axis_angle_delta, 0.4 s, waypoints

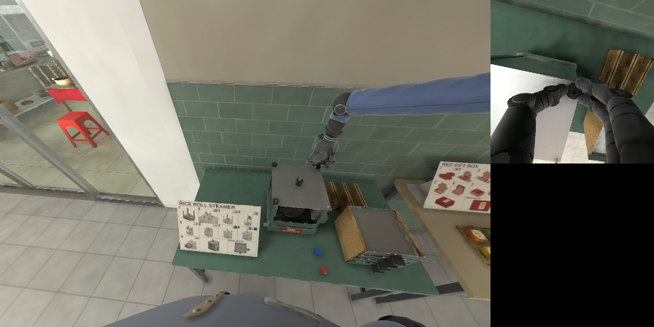R 800 -337 318, 0 0 -100, 15 -99 0, 15, tips 0 -20 175, 15 15 176, -15 21 177. Base. Camera 139 1 974, 70 7 -71, 10 -100 0

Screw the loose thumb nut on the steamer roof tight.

position: 0.2 -0.4 -0.1; rotation: 0.00 0.00 -1.00 46.6; gripper: 0.1; thumb: 0.0 1.8 -0.8; index: 0.0 -0.4 -0.1; middle: 0.0 -2.0 -0.8
base: 0.0 0.0 0.0
